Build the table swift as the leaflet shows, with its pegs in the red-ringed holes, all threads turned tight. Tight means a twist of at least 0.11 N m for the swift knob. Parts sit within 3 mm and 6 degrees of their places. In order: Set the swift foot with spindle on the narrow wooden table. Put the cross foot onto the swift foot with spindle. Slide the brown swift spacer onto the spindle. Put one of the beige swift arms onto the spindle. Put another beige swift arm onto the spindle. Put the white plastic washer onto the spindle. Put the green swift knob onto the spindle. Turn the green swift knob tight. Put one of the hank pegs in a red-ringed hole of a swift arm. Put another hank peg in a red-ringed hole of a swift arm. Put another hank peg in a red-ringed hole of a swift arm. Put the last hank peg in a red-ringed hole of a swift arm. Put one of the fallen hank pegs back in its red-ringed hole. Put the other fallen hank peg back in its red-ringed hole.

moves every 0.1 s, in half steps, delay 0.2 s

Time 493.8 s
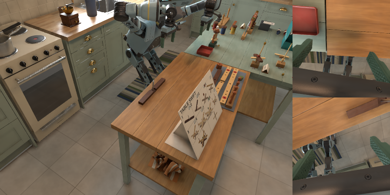C542 R543646557501600499435500424110e466598566 L621651624500600500435500424110e649612694

hold
E491498
E467492
E433483
E401474
E378469
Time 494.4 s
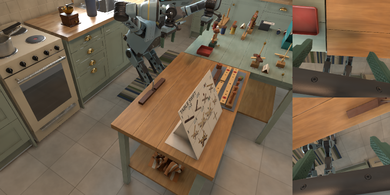C542 R543646557501600499435500424110e466598566 L621651624500600500435500424110e649612694

E369467
E376469
E399474
E433483
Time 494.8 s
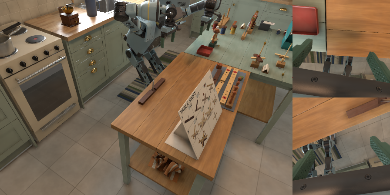C542 R543646557501600499435500424110e466598566 L621651624500600500435500424110e649612694

hold
hold
hold
hold
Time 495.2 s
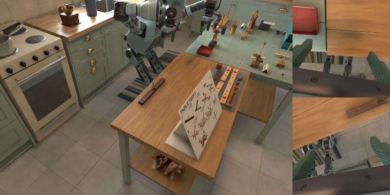C542 R543646557501600499435500424110e466598566 L621651624500600500435500424110e649612694

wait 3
B501498498
B502493495
B504486491
B506480486
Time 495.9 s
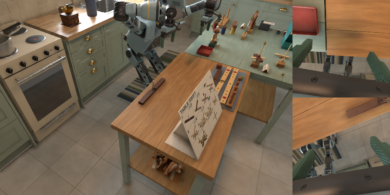C542 R542646557501600499435500424110e466598566 L621651623500600500435500424110e649612694

B507475482
B508471479
B509468477
B510466475
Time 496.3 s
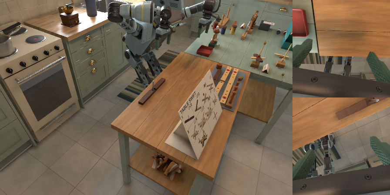C542 R532646547500600499431500427110e458598561 L614651610500600500431500427110e646612681

B510465475
B509466476
B508468478
B508472480
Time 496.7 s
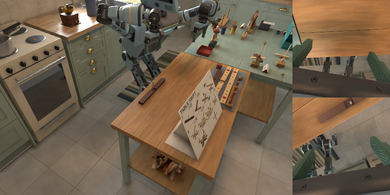C542 R513646531501600499426500433110e438598550 L600651586500600501425500433110e637612653

B507476482
B505481486
B504487491
B502494495
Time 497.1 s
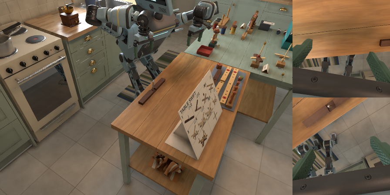C542 R500646522501600499422500437110e426598545 L589651572500600501422500438110e630612636

B502498495
B504497487
B509492474
B514488460
